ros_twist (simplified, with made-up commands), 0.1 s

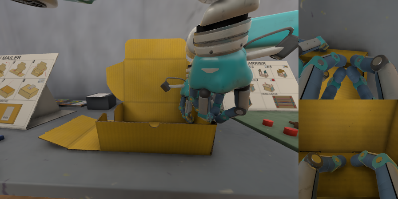R 454 -136 37, 1 -3 -100, 68 -73 3, 12, tips 0 -13 120, 14 0 120, 0 12 119, -12 0 119. L 367 -130 89, 34 -27 -90, -76 -64 -10, 12, tips 0 13 123, 12 0 123, 0 -13 123, -5 0 118. Base. Head 0 12. Camera 171 0 163, 98 0 -21, 0 -100 0

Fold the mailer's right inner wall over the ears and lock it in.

right_twist: {linear: {x: 0.000, y: 0.000, z: 0.000}, angular: {x: 0.00, y: 0.00, z: 0.00}}
right_gripper: {position: 0.001}
right_thumb: {thumb_x: 0.000, thumb_y: 0.020, thumb_z: -0.030}
right_index: {index_x: -0.040, index_y: 0.000, index_z: -0.050}
right_middle: {middle_x: 0.000, middle_y: -0.020, middle_z: -0.050}
right_ring: {ring_x: 0.030, ring_y: 0.000, ring_z: -0.040}
left_twist: {linear: {x: -0.008, y: 0.003, z: -0.031}, angular: {x: 0.00, y: 0.00, z: 0.00}}
left_gripper: {position: 0.013}
left_thumb: {thumb_x: 0.000, thumb_y: 0.000, thumb_z: 0.000}
left_index: {index_x: 0.000, index_y: 0.000, index_z: 0.000}
left_middle: {middle_x: 0.000, middle_y: 0.000, middle_z: 0.000}
left_ring: {ring_x: -0.028, ring_y: 0.000, ring_z: 0.008}
cmd_vel: {linear: {x: 0.000, y: 0.000}, angular: {z: 0.00}}
head: {pan: 0.00, tilt: 0.00}
